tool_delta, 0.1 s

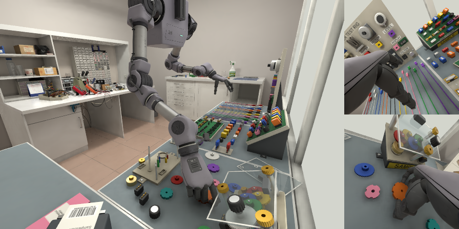R 91 392 372, 9 100 3, 29 0 -96, 29, tips 15 16 109, 24 77 110, 5 43 69, -11 40 61, -27 37 56. L 371 201 1134, 20 97 -13, -82 24 52, 96, tips 15 12 123, 26 -105 124, 5 -106 125, -16 -106 122, -40 -102 103. Base. Camera 391, 0 31 95, 100 1 0

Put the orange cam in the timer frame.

R499497494500500500486t501505500i500495499m500500498r500500498l500500499 L500500500 B500500500
